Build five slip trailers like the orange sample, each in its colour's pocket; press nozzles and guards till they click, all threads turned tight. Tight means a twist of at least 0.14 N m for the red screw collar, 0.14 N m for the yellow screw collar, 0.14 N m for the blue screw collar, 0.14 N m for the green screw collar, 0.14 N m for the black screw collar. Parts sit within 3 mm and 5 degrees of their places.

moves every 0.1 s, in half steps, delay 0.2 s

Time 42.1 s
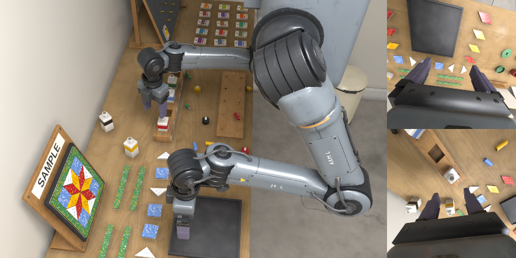C549 R464749489500600500587500450057e554698499 L494733378500600500489500401094e582686368

R434506442500404500500
R442516448500404500500
R455528459500408500500
R471534474500416500500
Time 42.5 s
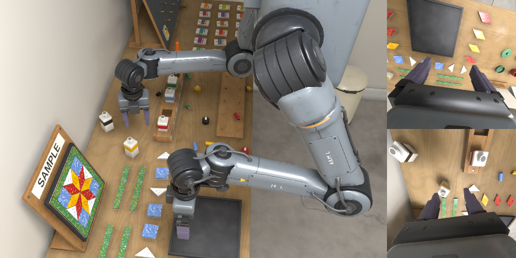C549 R449750476500600500597500523057e535696497 L494733378500600500489500401094e582686368

R487534489498426500500
R498530499498444500500
R500524500500466500500
R500514500500482500500
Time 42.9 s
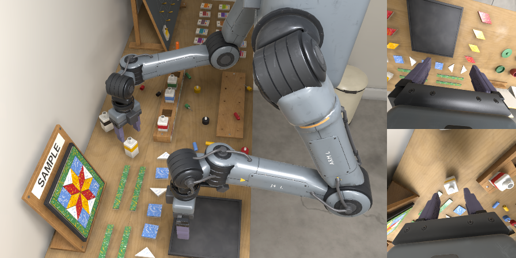C549 R444757471500600500566500575057e521692502 L494733378500600500489500401094e582686368

hold
hold
hold
R498520499
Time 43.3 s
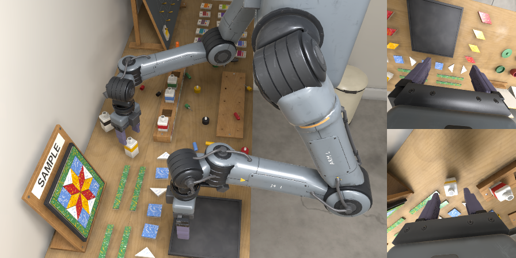C549 R444760471500600500556499583057e518690505 L494733378500600500489500401094e582686368

R497542497498502500500
R498544500
R498536500
R500528500500502502500
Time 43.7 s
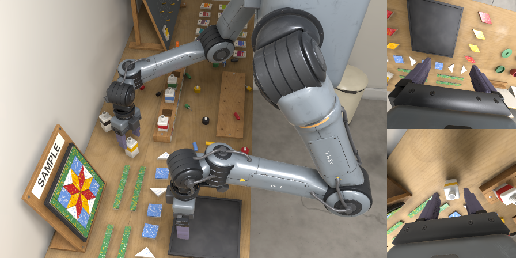C549 R444766471500600500557500582057e517690507 L494733378500600500489500401094e582686368

R500518500
hold
R498500500
hold
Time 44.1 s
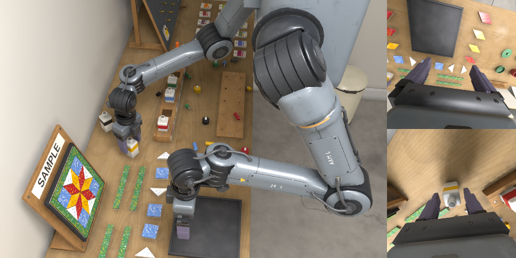C549 R444771471500600500558500582057e515689509 L494733378500600500489500401094e582686368

hold
R500500500500500500460
R500500500500500500460
R500500500500500500460
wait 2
R500500500500500500460
